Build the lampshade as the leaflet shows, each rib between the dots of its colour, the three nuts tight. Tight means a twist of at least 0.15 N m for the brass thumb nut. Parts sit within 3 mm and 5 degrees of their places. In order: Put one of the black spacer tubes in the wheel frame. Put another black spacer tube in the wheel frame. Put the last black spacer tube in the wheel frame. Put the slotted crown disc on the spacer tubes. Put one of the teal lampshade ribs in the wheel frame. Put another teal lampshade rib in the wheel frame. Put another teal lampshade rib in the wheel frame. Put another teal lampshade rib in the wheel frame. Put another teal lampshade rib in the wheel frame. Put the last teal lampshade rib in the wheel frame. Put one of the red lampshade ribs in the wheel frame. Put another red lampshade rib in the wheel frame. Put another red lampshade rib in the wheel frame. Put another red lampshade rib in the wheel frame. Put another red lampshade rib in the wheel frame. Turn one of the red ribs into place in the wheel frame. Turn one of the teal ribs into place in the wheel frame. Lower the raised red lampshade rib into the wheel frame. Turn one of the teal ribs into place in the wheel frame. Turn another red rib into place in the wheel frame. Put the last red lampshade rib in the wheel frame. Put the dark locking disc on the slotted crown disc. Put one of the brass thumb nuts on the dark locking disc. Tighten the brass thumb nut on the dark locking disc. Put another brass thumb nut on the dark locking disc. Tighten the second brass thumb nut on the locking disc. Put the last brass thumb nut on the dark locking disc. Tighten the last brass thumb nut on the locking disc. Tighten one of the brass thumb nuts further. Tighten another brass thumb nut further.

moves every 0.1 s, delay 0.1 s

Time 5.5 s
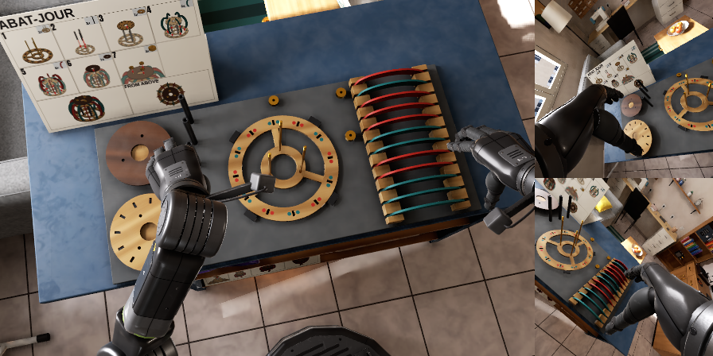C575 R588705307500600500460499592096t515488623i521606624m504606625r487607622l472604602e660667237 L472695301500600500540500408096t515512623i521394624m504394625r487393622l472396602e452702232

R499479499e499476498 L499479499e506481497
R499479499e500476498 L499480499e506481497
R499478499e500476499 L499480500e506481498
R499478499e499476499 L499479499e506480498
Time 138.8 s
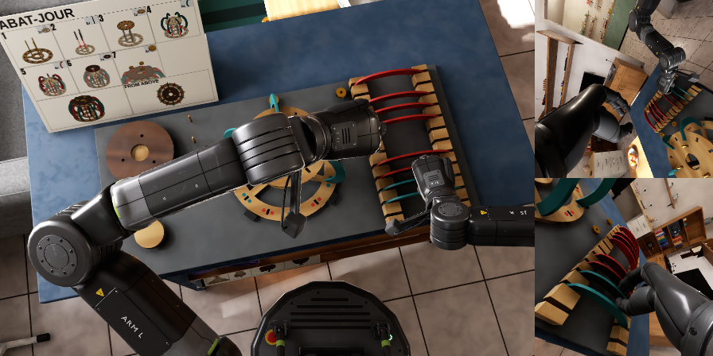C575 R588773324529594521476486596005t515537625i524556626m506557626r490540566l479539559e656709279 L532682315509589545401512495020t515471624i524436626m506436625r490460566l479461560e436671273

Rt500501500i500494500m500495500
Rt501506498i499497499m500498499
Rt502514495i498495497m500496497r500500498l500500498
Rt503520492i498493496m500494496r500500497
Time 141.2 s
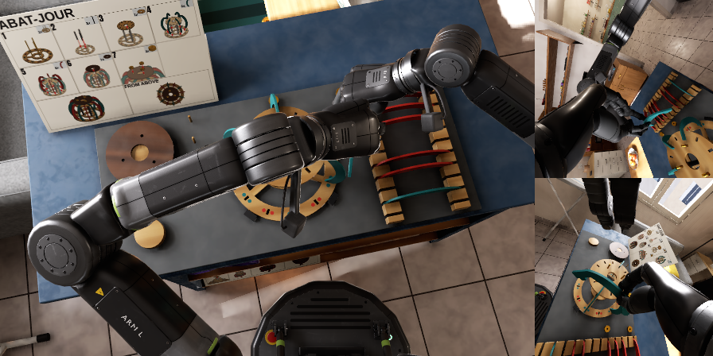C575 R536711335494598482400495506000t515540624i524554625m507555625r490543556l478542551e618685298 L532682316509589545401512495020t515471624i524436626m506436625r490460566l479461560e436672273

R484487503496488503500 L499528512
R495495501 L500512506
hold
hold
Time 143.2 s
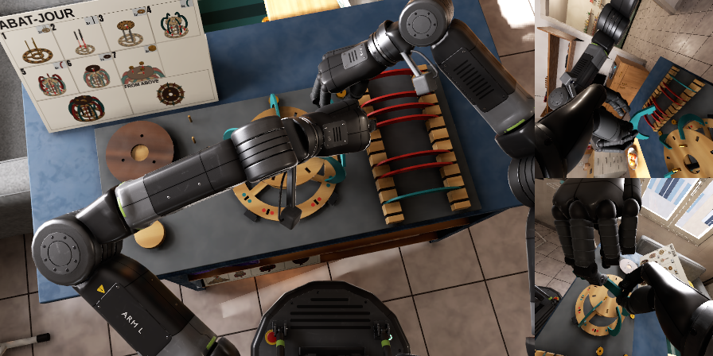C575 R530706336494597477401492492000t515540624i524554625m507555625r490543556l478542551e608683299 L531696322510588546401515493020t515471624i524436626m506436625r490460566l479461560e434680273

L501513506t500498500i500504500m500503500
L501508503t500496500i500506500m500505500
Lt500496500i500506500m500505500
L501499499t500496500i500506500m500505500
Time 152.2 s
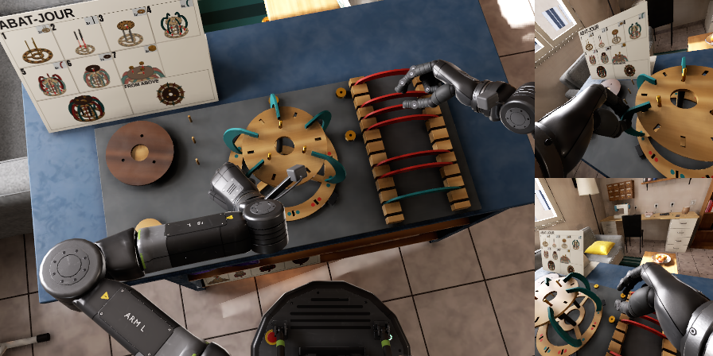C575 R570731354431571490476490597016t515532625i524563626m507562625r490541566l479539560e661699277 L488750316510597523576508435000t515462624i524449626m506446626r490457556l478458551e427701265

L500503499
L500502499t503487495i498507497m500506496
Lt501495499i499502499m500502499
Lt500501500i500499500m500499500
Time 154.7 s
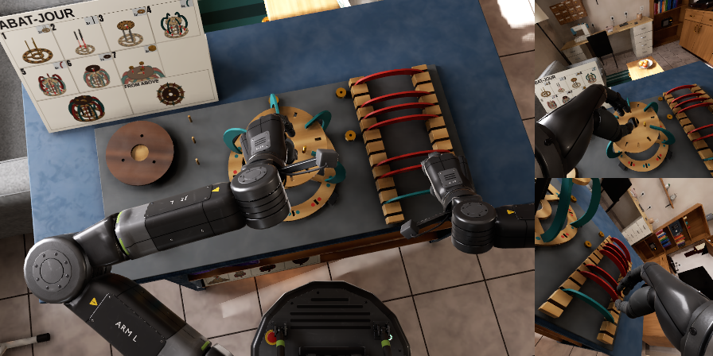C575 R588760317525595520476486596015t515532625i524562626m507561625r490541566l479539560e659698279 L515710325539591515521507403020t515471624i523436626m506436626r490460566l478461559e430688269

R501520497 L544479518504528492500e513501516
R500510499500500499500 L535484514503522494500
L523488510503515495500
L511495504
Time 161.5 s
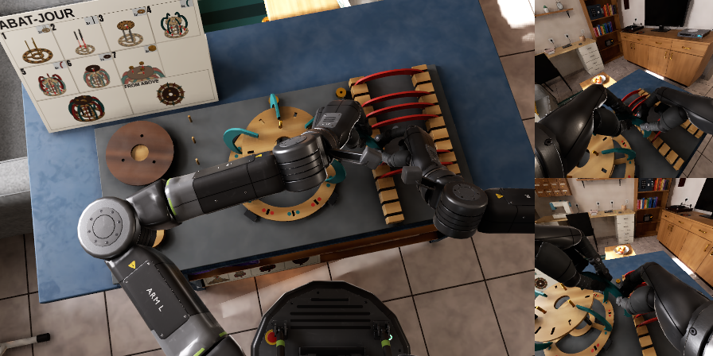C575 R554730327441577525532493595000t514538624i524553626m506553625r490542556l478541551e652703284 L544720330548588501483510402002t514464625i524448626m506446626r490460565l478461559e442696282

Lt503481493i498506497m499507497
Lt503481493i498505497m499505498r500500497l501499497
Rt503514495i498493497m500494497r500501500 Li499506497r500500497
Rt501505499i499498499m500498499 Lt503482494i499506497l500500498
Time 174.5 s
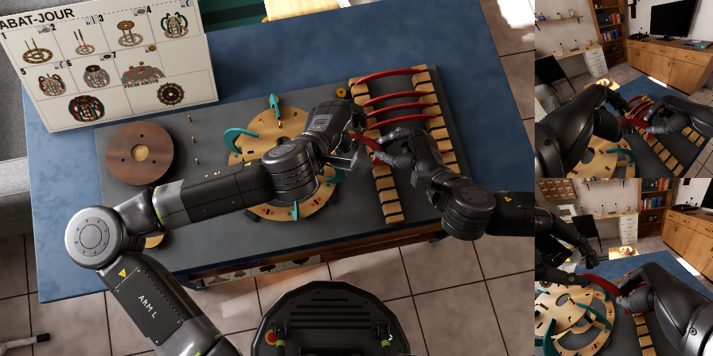C575 R555731326438575524529493596000t514539625i524554626m506555625r490543556l478542550e656703281 L542716328554584508489516402020t515471624i523436626m506436625r490460566l479461560e438697278

L511516498e506506505
L511516498t500498500i500504500m500503500
L507510498t500496500i500506500m500505500
Lt500496500i500506500m500505500
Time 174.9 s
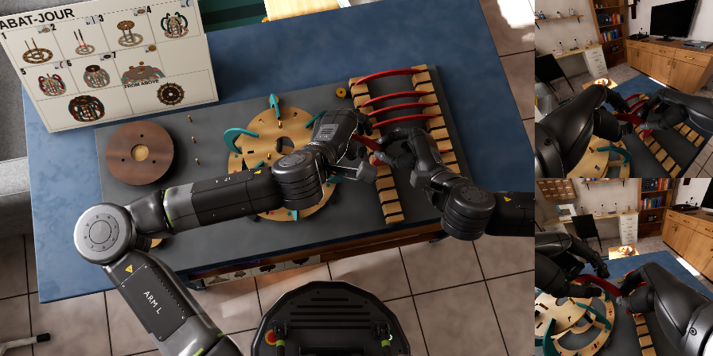C575 R555731326438575524529493596000t514539625i524554626m506555625r490543556l478542550e656703281 L545722327554584508489516402015t515469624i523439626m506438625r490460566l479461560e441699280

Rt505515495i498491497 Lt500496500i500506500m500505500
Rm500495498 Lt500496500i500506500m500505500
Lt500496500i500506499m500505500
Lt500496500i500502499m500505500
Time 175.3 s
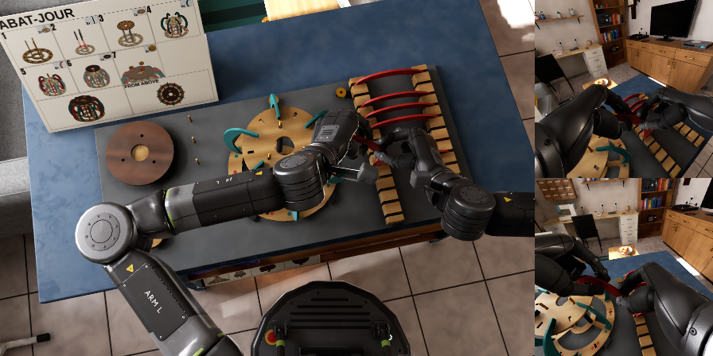C575 R555731326438575524529493596000t515539625i524554626m507555625r490543556l478542550e656703281 L545722327554584508489516402004t515464624i524446626m506444625r490460566l479461560e441699280

Lt500496500m500505499
Lt500497499i499503499m500502499
Lt501491496i499507498m499504497r500500498l500500498
Lt502485494i498510497m499507496r500500497l501500497
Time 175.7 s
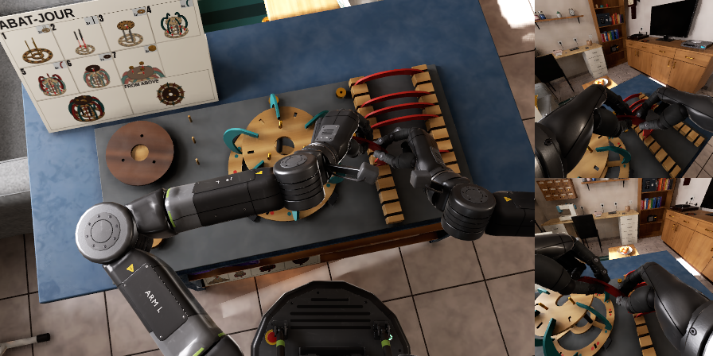C575 R555731326438575524529493596000t515539625i524553626m507555625r490543556l478542550e656703281 L545722327554584508489516402002t515463624i524447625m507446625r490460565l479461559e441699280

Rt503511496i499494497m499496498 Lt502484494m499507496r500500497
Rt501504499i500498499m500499499 Lr500500497l501499497
R500499499t500499500i500501500m500501500 Lr500500497
Rt500499500i499501500m500501500 Lr500500497l500500498
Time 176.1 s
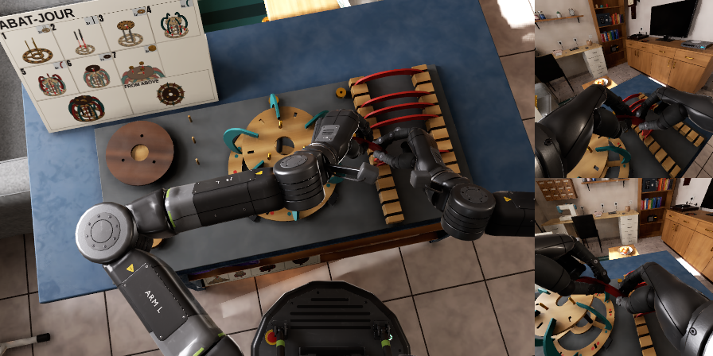C575 R555731326438575524529493596002t514538625i524554626m507556625r490543556l478542550e656703281 L545722327554584508489516402000t515463624i524448625m506447625r490460561l479460555e441699280

Rt500498500i499502500m500502500 Lt502484494r500500497l500500498
Rt500498500i500503500m500503500
R501498499t500495500i500507500m500506500r500499501l500499501 Lr500499497l500499498
R506491497t501494499i500507499m500506500r500499502
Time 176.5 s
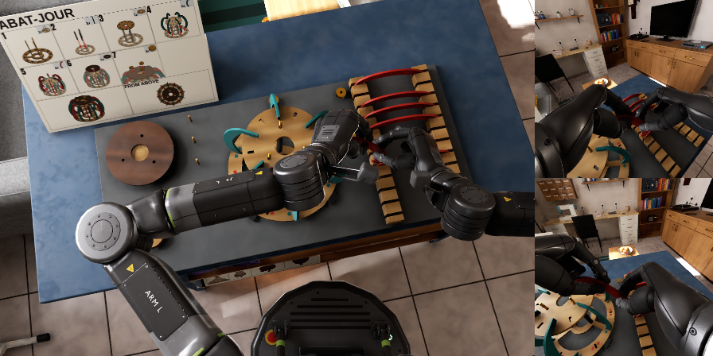C575 R555731326438575524529493596009t514535625i524558626m507560625r490543556l478542551e656703281 L545722327554584508489516402000t515463624i524448625m506447625r491460558l479460553e441699280

R512485498500499500500t501496499m500503500r500500505l500499504 L499499498501501500500
R519483507501494501500i500502500r500499504l501497505 L497500493501506503500r499499499l500499499
R522488520501488501500m500499500r500498507l501498506 L493503486501514507500
R520497533501482501500r500499505 L488507478502523511500
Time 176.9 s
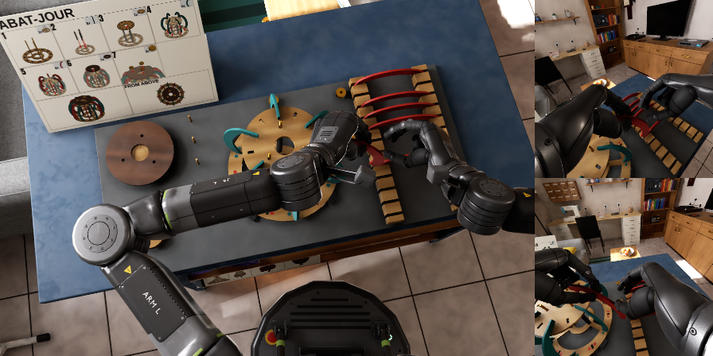C575 R562726329436574519521493598017t515531624i524563626m507563625r490541562l478539556e663699275 L544723325551586504479516404000t515462624i524448625m506447625r490458556l478458552e438698278

R516506540501479502500r500500504l500501503e511489489 L484510473503528514500r500498499l500500499
R512509539501480502500r500500502l500500502 L482514476504527513500
R510508534501483502500 L482516483505523511500
R508507529501485502500 L483519486505520510500
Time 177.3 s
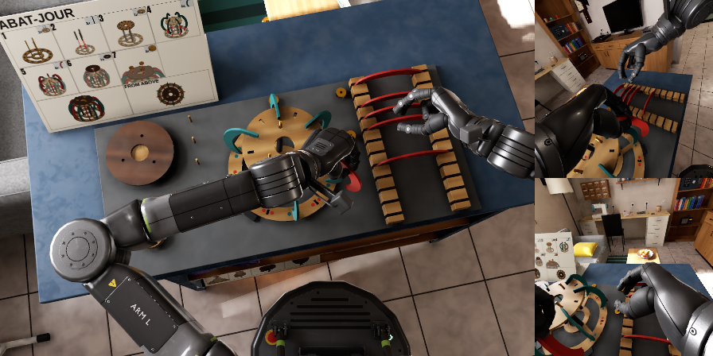C575 R567729344431573501493492599017t515531624i523563626m507562625r490540566l478539559e666694273 L536729315533594493443514419000t515462624i524448625m506447625r490457556l478458551e432695272

R508506527502487502500 L482528491506516511500
R507505525502488501500 L480539497507512510500
R505503516501492501500 L485537500506507507500e495509492
L493525500
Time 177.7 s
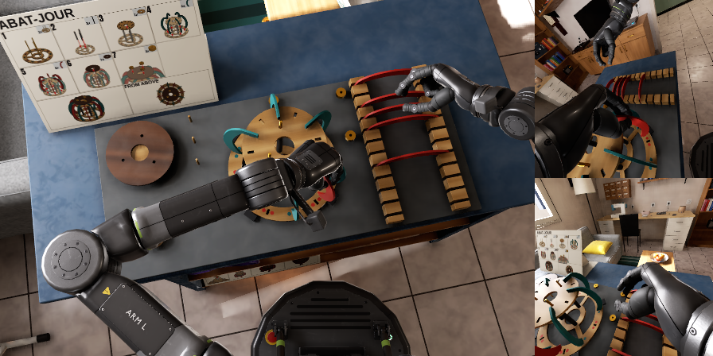C575 R570731354431571490477491597017t515531624i523563626m507562625r490540566l478539560e662697277 L528743314520598497428512432000t515462624i524448625m506447625r490457556l478458551e429698267

L499511499
hold
hold
hold
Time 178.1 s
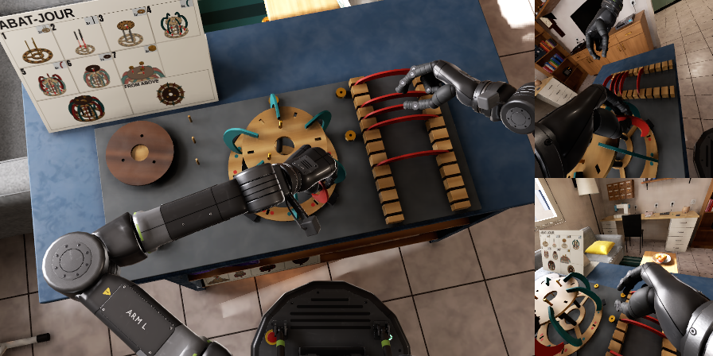C575 R570731354430571490476490597017t515531624i523563626m507562625r490540566l478539560e662697277 L528746314519598497428512432000t515462624i524448625m506447625r490457556l478458551e429699267

hold
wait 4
Lt501484494i498509496m500506497
R499498499
hold
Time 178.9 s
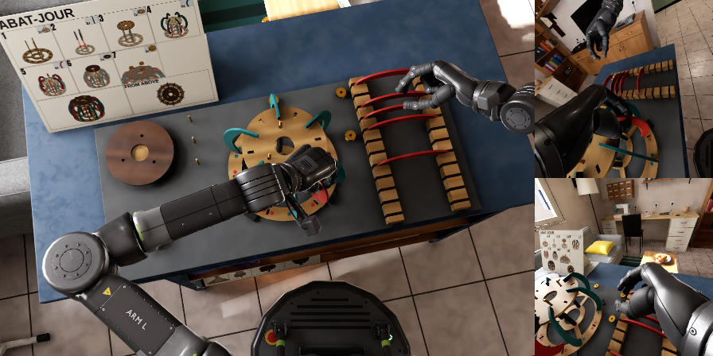C575 R570731354430571490476490597017t515531624i523563626m507562625r490540566l478539560e662697277 L528746314519598497428512432000t515463624i524449625m507447625r490457556l478458551e429699267

hold
hold
L501500499499499500500
L501501500497497500500
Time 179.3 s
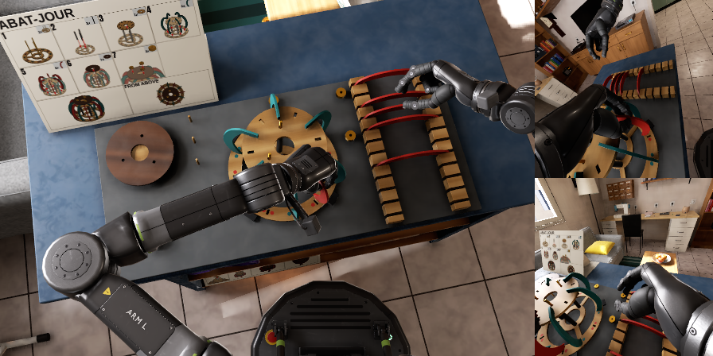C575 R570731354430571490476490597017t515531624i523563626m507562625r490540566l478539560e661697277 L528746314519598497428512432000t515463624i524449625m507447625r490457556l478458551e429699267

L501502500496496500500
L501502500496496500500
L500502499
L500501499
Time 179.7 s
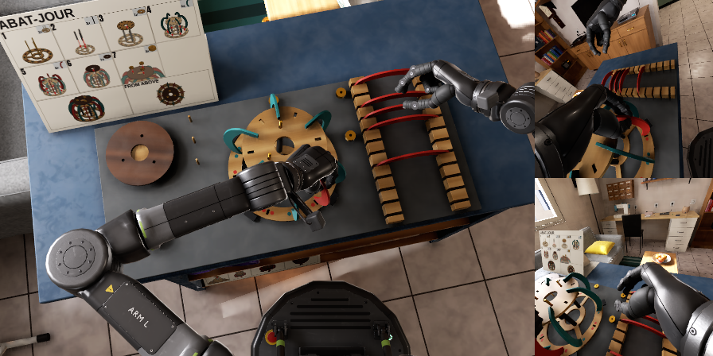C575 R570731354430571490476490597017t515531624i523563626m507562625r490540566l478539560e661697277 L529748314519598493431508428000t515463624i524449625m507447625r490457556l478458551e430699268

L500501499
L500502499t503484494
hold
L500501499
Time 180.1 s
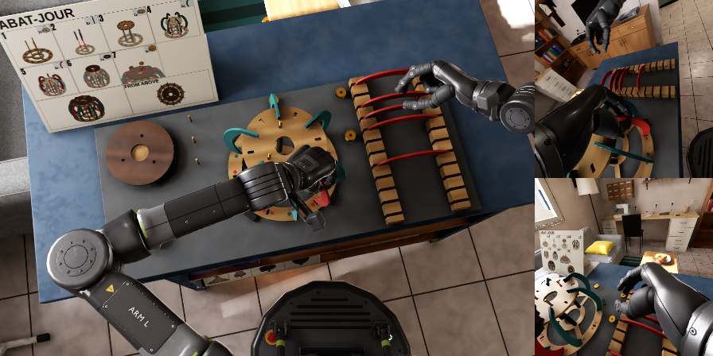C575 R570731354430571490476490597017t515531624i523563626m507562625r490540566l478539560e662697277 L529749314519598493431508428000t515463624i524449625m507447625r490457556l478458551e430700268

L500501499
hold
hold
L499502499
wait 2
L500501498
R500499499
hold
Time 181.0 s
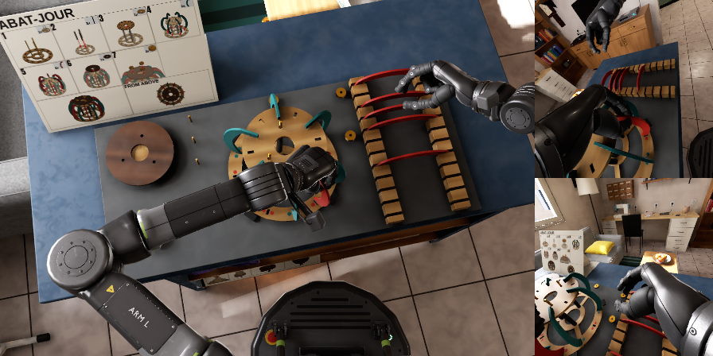C575 R570731354430571490476490597017t515531624i523563626m507562625r490540566l478539560e661697277 L529749314519598493431509428000t515462624i524448625m507447625r490457556l478458551e430700268

hold
L499498499
L499496498
L500495499
hold
L500498499
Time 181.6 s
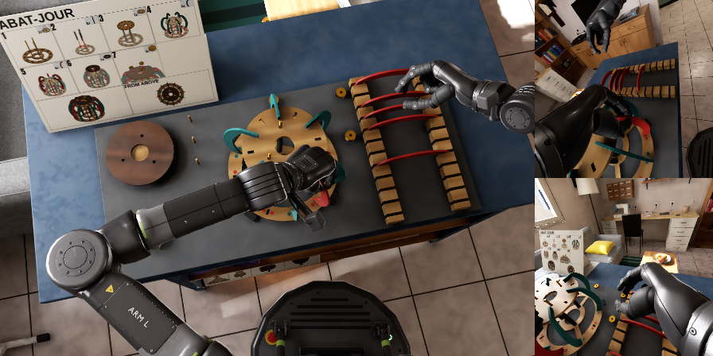C575 R570731354430571490476490597017t515531624i523563626m507562625r490540566l478539560e662697277 L528748314519598493431508428000t515462624i524448625m507447625r490457556l478458551e430700268

hold
hold
L500499499500498500500
L499499499500497500500
L499500499
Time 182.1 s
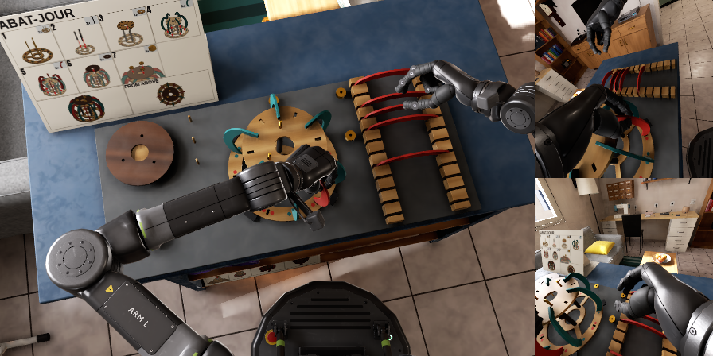C575 R570731354430571490476490597017t515531624i523563626m507562625r490540566l478539560e662697277 L528747314519598493433508427000t515462624i524448625m507447625r490457556l478458551e430700268

L499501499500499500500
L500502499
L500502499
hold
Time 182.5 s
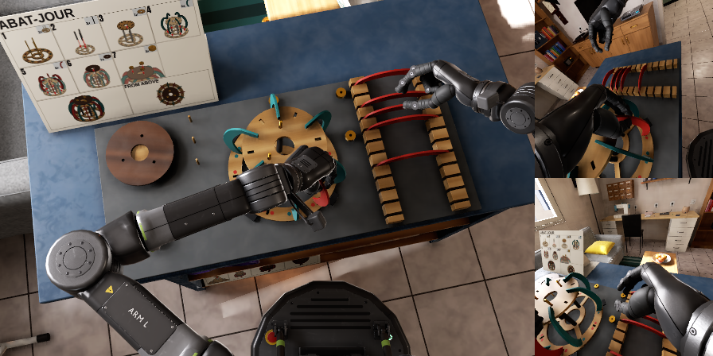C575 R570731354430571490476490597017t515531624i523563626m507562625r490540566l478539560e662697277 L528748314519598493434508426000t515462624i524448625m507447625r490457556l478458551e430700268

L500500499
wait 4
Lt504484494
hold
hold
L500501499
L500503499
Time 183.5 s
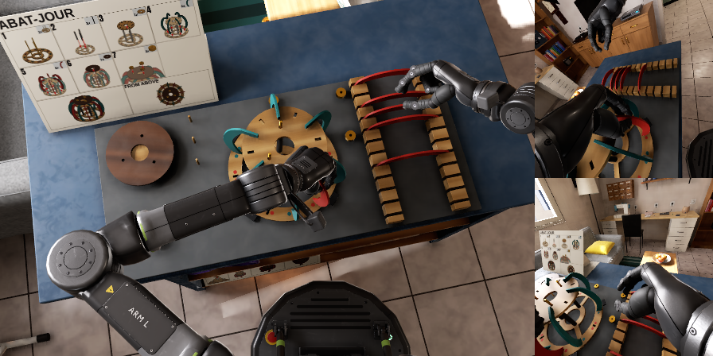C575 R570731354430571490476490597017t515531624i523563626m507562625r490540566l478539560e662697277 L528749314519598493434508426000t516462624i524448625m507447625r490457556l478458551e430700268

L500503499
L500502499t502487496i498507497m499505498
L500501499t501496499i499502499m500502499
Lt500501500i500499500m500499500
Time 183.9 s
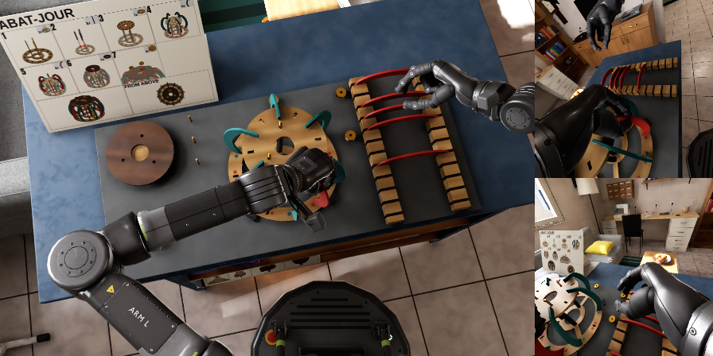C575 R570731354430571490476490597017t515531624i523563626m507562625r490540566l478539560e662697277 L528750314520598493434508426000t515463624i525448625m507446625r490457556l478458551e430701268

Lt500501500i500499500
Lt500502500i500498500m500498500
Lt500502500i500498500m500498500
Lt500506500i500493500m500493500r500501501l500501501
Li500491500m500493500r500501502
Lt500503500r500502506l501502505
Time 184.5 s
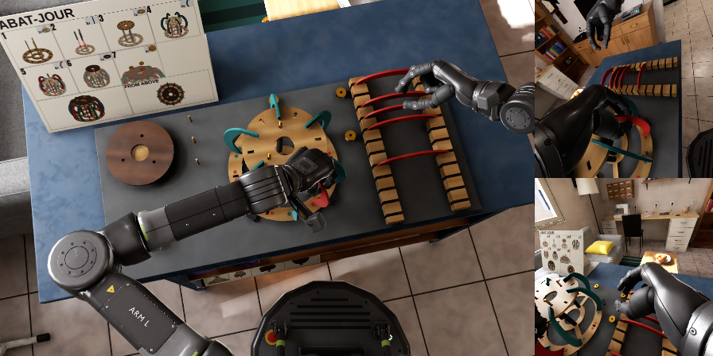C575 R570731354430571490476490597017t515531624i523563626m507562625r490540566l478539560e662697277 L528750314519598493434508426012t515468624i524442625m507440625r490457556l478459551e430701268

R500500498501500499500t500501500i500499499m500499500 L500497499i499496500r500501504l501501504
R503504494502501493500t500504499i500497499 L498489501r500501506l501502504
R506510490504502485500t500501500i500499500e503479499 L496478504r500501505l501501503
R509516485507502476500t500503500i500499500m500499500 L495464505r500502503e497481500
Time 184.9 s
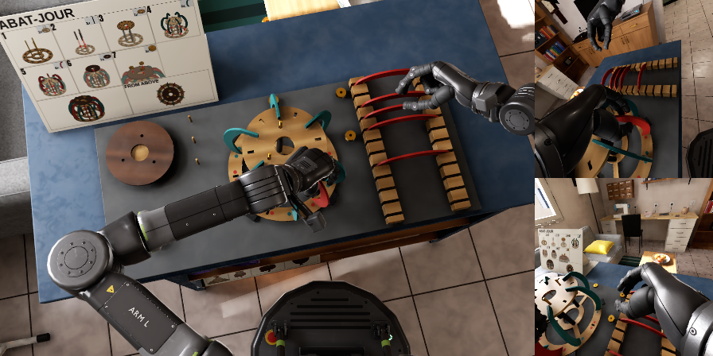C575 R570732353433574491477490597014t515532624i523561625m507562625r490540566l478539560e662696277 L528749314519598493433508426018t515470624i524437625m507437625r490459562l479461556e430700268

R511522481508503469500t501508498i499496499m499496499r500500497l501501498 L495455505r500500502l500500502
R512525480509504466500t500499500i500501500m500500501r500500501l501500500 L498449505500498499500r500500501
R513527480510504465500i500502501m500501501r500500501 L502449505499494497500t500501500i500499500m499499500l500500501
R513528480510504464500i501502501l500500501 L508452510498486493500l500499501
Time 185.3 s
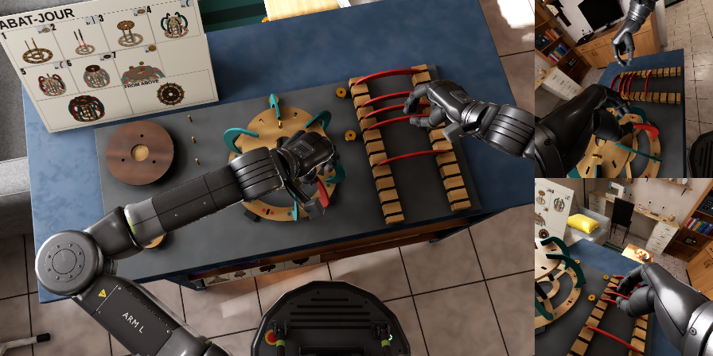C575 R576742347468595503477489597007t516537623i523559625m506559625r490540565l479539559e662687277 L526732317520598494434509425018t515470624i523437625m507437625r490460566l479462558e429693268

R512529480510504465500t500498501m500501500 L512455517496478489500m500499500
R510534482509504469500e473506521 L515458521496473486500e512485513
R508539485507503474500e473512520 L516461522496472485500
R505536490504502484500e480515514 L515468518497475487500
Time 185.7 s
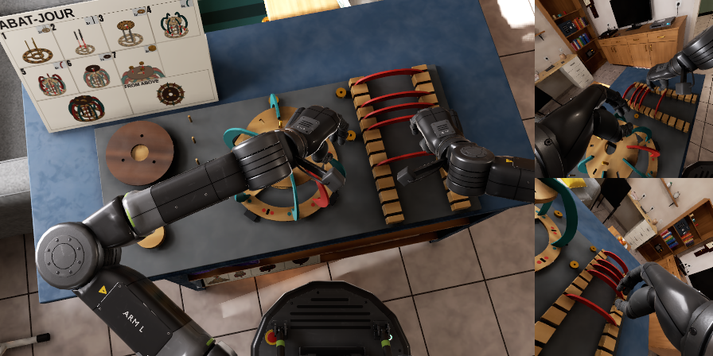C575 R583757339520596518477487596014t515532624i524561626m506561625r490540566l479539560e651689286 L532711325538593499465513407020t515471624i524436625m506436625r490460566l478461559e434685274

R503527495e488514507 L511476513497481490500
R502515498e497507502 L507486506499489494500
Re498503501 L503494501500496498500
hold
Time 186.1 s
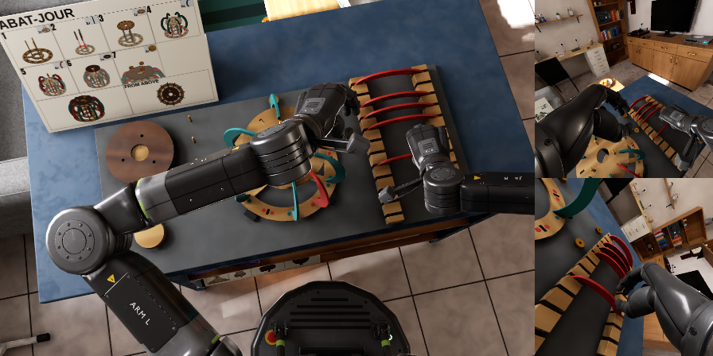C575 R585767338529594520477487596014t515532624i524561626m506562625r490540566l479539560e648693288 L536702330549587505489513401020t515471624i524436625m507436625r490460566l478461559e437683277

hold
hold
hold
hold
R500499499
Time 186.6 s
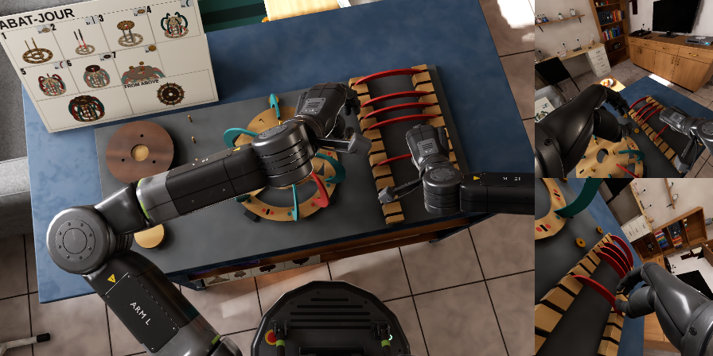C575 R585767338529594520477487596014t515532624i524561626m506562625r490540566l479539560e648692288 L536702330548587505488513401020t515471624i524436625m507436625r490460566l478461559e437683277

R500502499
R501509500
R502515500
R502516499
R501512499t500505500i500494500m500495500
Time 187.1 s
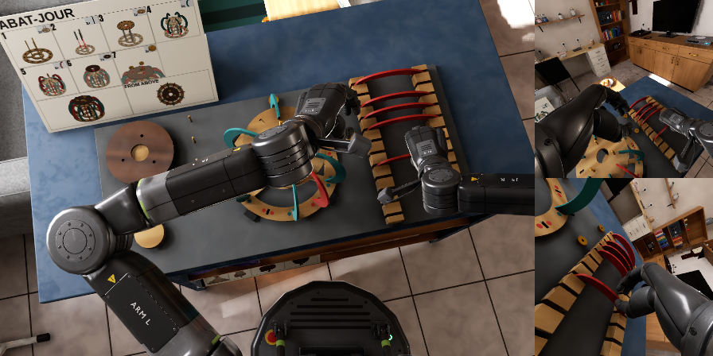C575 R585771338529594520477487596014t515532624i524561626m506562625r490540566l479539560e647696288 L536702330548587505488513401020t515471624i524436625m507436625r490460566l478461559e437683277

R500506499
Rt500505500i500494500m500494500
Rt500505500i500494500m500494500
Rt500505500m500494500
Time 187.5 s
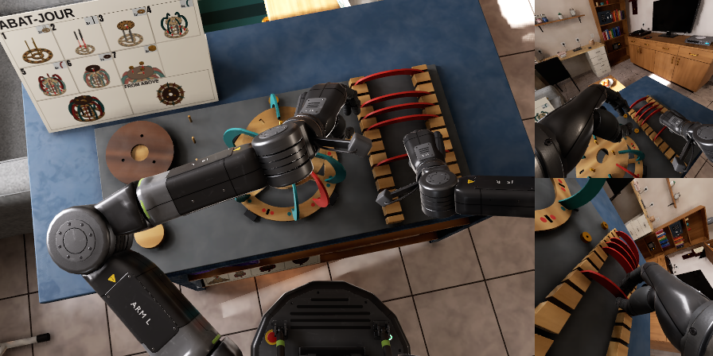C575 R585774338529594520476487596003t515537625i524555626m506556626r490540566l479539560e647697288 L536702330548587505488513401020t515471624i524436625m507436625r490460566l478461559e437683277

Rt500504499i499497499m500498499
Rt501511496i498495497m499497497r500500498l500500498
Rt502518492i497493496m499494495r500500497
Ri498492496r500500497l501500497
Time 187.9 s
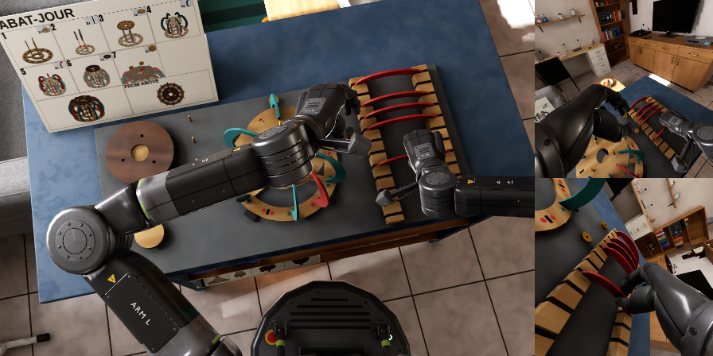C575 R585774338529594520476487596001t515538625i524554626m506554625r490540565l479539559e647697288 L536702330548587505488513401020t515471624i524436625m507436625r490460566l478461559e437683277

R500493499t502517493i498490496m500492496r500500497
R500480499r500500497l501501497
R500465499r500500497e505480498
R499454498500500501500r500500497l500500498e506471497
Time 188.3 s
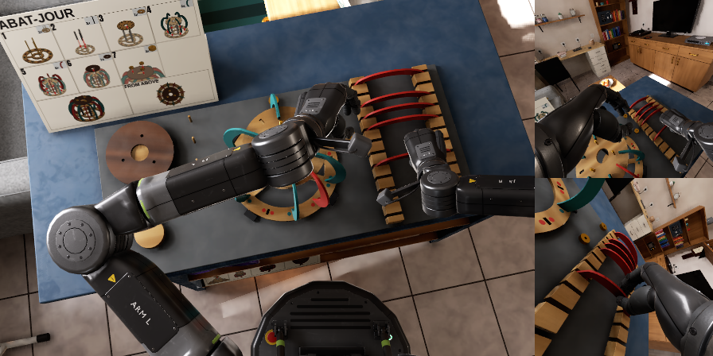C575 R585769338529594520477487596000t515539624i524554625m507554625r490540561l479540555e648693287 L536702330548587505488512401020t515471624i524436625m507436625r490460566l478461559e437683277

R494449497500502506500r500501497l500500498
R486452493499505516500
R479458490499508525500
R476468488498510530500r500501498l500501498e512502491
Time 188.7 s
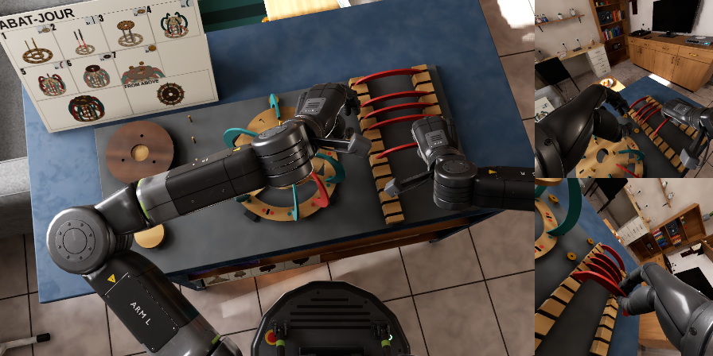C575 R580749336515597518483484597000t515539624i524553625m507554625r490541558l479540553e653686284 L536702330548587505488513401020t515471624i524436625m507436625r490460566l478461559e437683277

R473475487498511532500e510507493
R471478486498511533500e509512494
R472480486499511533500r499501499l500501499e506518495
R471480486499511534500e505520496
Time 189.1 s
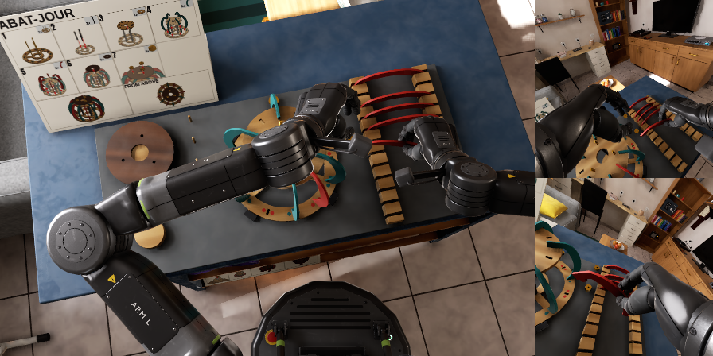C575 R567738331472594517507484599000t515539624i524553625m507554625r490542556l478541551e657690281 L536702330548587505488513401020t515471624i524436625m507436625r490460566l478461559e437683277

R474482487498510531500e501520498 L504506498
R479486489499507525500e501518498 L513523497
R487491493499505516500 L516529496
R494495497 L510517497
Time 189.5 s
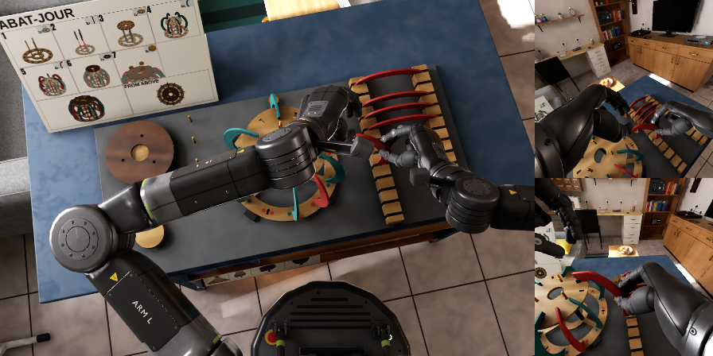C575 R556731326440577521524492597000t515539624i524553625m507554625r490542556l478542551e657697281 L539709329548587505488512401020t515471624i524436625m507436625r490460566l478461559e439686279

R498498498500501502500
hold
hold
hold
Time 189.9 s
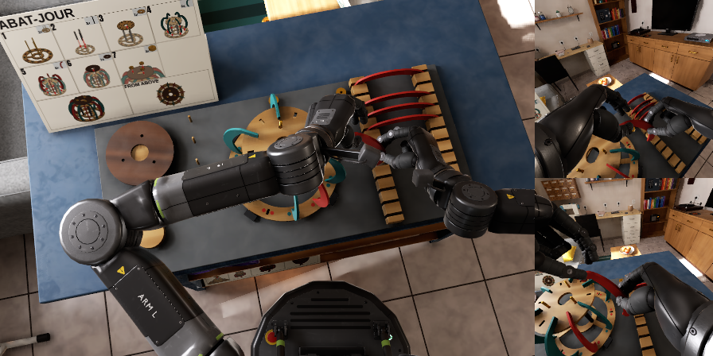C575 R555731326437575522526493596000t515539624i524553625m507554625r490542556l478542551e657698281 L541711329548587505488513401020t515471624i524436625m507436625r490460566l478461559e439687279

hold
hold
hold
L503505497500498499500
L505511496499496498500
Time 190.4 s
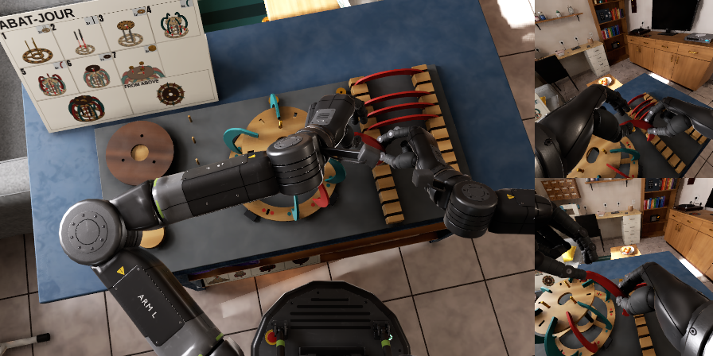C575 R555731326437575522526493596000t515539624i524553625m507554625r490542556l478542551e657698281 L541712329549587506489513401020t515471624i524436625m507436625r490460566l478461559e440687279

L507515496
L508515497
L509514497
L508514497t500498500i500502500m500503500
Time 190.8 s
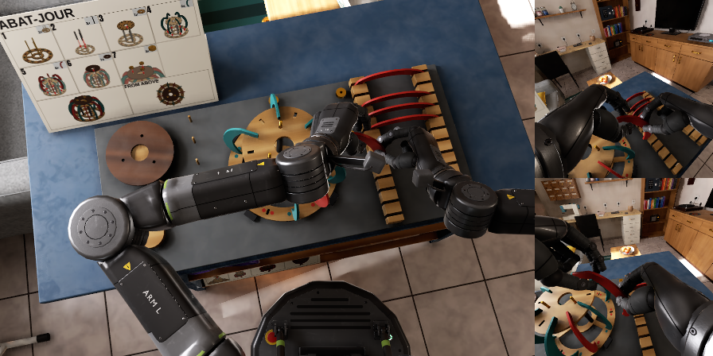C575 R555731326437575522526493596000t515539624i524553625m507554625r490542556l478542551e657698281 L544718328550587506492512401020t515471624i524436625m507436625r490460566l478461559e442691281

L505508498t500496500i500504500m500505500
Rt503517494r500501500 Lt500496500i500504500m500505500
L500500499t500496500i500504500m500505500
Lt500496500i500504500m500505500
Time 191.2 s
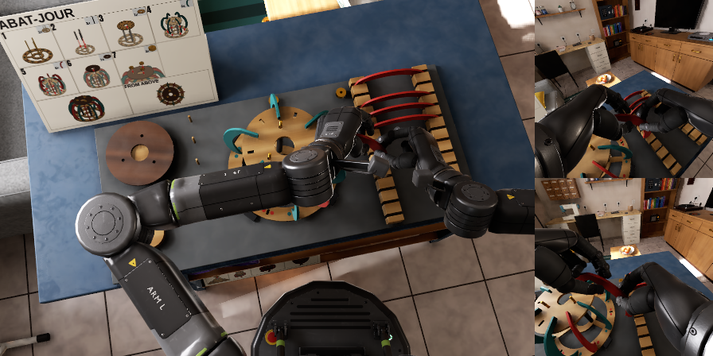C575 R555731326438575522526493596000t515539624i524553625m507554625r490543556l478542551e657698281 L546721328550587506492512401011t515467624i524440625m507442625r490460566l478461559e443692282

Li500505500m500505500
Lt500496500i500505500m500505500
Lt500496500i500505500m500501500
Lt500496500i500505500
